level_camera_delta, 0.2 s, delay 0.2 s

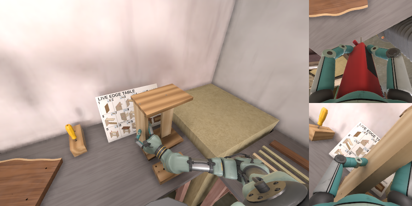R -89 501 445, -74 -11 67, 68 -13 73, 89, tips 0 11 128, 55 50 145, -61 39 146. L -545 390 38, 0 100 0, 89 -1 45, 39, tips 0 25 145, 21 -16 146, -30 -10 145. Base. Head -27 36. Camera 1549, 0 59 81, 100 0 0

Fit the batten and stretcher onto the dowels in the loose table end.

R501502501498499501502t500513483i507480503m498479503 L500499500500500500485t500469481i461523468m545523466 B500500500
